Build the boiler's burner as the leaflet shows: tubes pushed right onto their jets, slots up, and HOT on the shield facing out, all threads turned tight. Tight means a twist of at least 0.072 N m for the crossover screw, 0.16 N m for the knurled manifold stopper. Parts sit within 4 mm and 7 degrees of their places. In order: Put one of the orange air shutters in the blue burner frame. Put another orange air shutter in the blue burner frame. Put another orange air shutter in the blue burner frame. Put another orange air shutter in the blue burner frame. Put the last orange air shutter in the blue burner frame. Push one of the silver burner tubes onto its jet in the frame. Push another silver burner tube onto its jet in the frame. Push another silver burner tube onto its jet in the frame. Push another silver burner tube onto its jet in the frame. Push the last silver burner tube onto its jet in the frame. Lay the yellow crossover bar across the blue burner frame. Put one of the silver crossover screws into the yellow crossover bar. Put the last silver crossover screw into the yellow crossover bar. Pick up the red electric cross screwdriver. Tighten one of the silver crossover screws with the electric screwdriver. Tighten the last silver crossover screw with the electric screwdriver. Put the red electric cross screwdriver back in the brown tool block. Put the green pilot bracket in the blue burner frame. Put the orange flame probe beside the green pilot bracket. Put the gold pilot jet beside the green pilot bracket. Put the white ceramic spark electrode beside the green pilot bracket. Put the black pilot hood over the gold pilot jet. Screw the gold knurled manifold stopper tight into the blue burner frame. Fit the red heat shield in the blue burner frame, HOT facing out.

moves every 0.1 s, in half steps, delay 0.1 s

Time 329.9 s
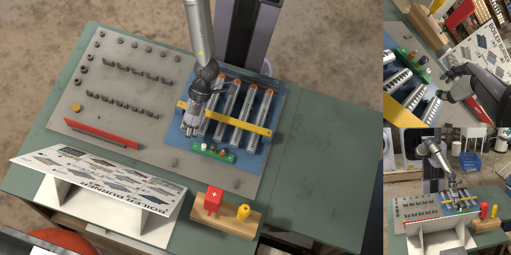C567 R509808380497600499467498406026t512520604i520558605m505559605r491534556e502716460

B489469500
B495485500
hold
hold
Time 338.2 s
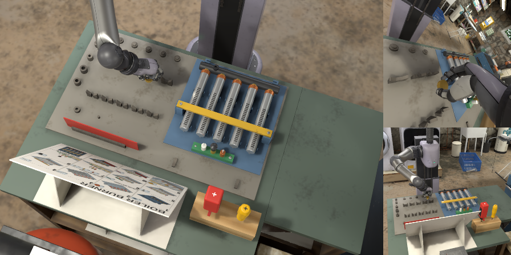C567 R483806419500600500593500538019t513523604i520554605m504556605r491536547e450750478

R618498539501408498500
R618498539501408498500
R618498539501408498500
R620498539500410500500
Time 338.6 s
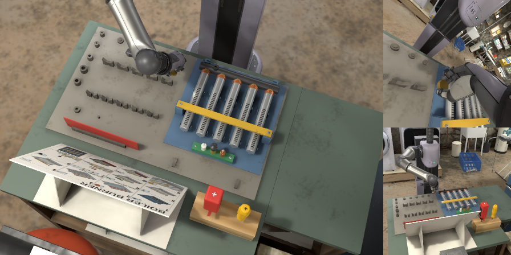C567 R501806425501600500562500578019t513523604i520554605m504556605r491536547e459749470

R618498539500410500500e579496442
R618500537500410500500e585502446
R613504535500414500500
R599508531500426500500
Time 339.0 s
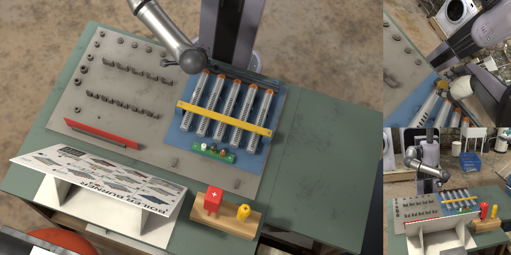C567 R520806430500600500517500599019t513523604i520554605m504556605r491536547e472749461

R579514527500440500500
R555516520500458500500
R534518512500474500500
R517512507
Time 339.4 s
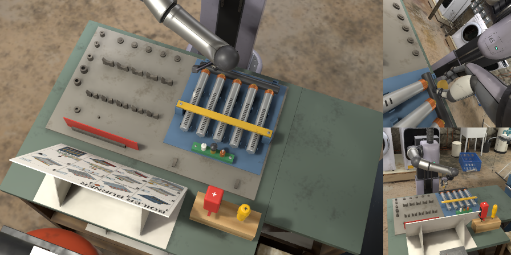C567 R530809433500600500489500599019t513523604i520554605m504556605r491536547e481749456

hold
hold
Rt500519494i498491498m500488495
hold
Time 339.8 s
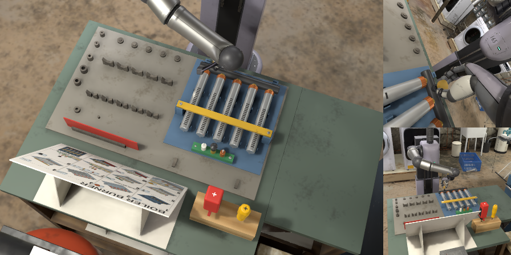C567 R531810434500600500487500599019t513523604i520554605m504556605r491536547e482750456

hold
R500504500501500498500
R501508498500500494500
R501512498
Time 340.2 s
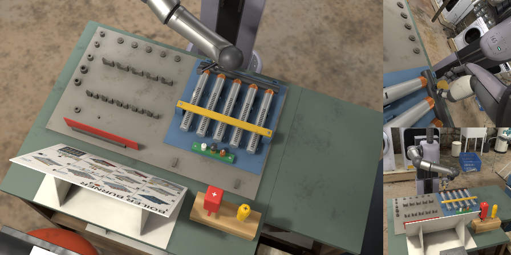C567 R531811434501600500487500599020t512523604i520554605m504555605r491536547e482750456

R500512500500500494500
R500510500
R499510502
hold
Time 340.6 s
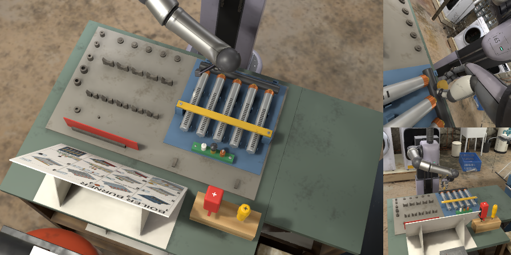C567 R531813434504600500487500599020t512523604i520554606m504555605r491536547e481751456

hold
R502502501
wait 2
Re504490499
Re515464498
Re530436498
